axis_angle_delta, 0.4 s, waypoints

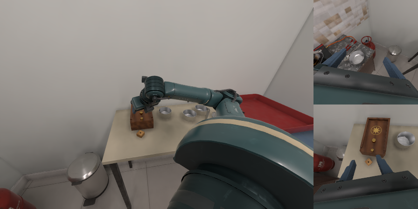R 427 -353 208, 62 -21 -76, -32 -95 0, 60. L 316 372 404, 86 11 -50, -11 -92 -38, 110. Base. Head -50 31. Camera 87 -69 496, 55 -66 -51, -77 -64 0

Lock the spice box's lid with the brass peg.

right position: -1.0 1.0 0.6; rotation: 0.69 0.72 -0.02 0.3
left position: 0.0 0.0 0.0
base: 0.0 0.0 0.0
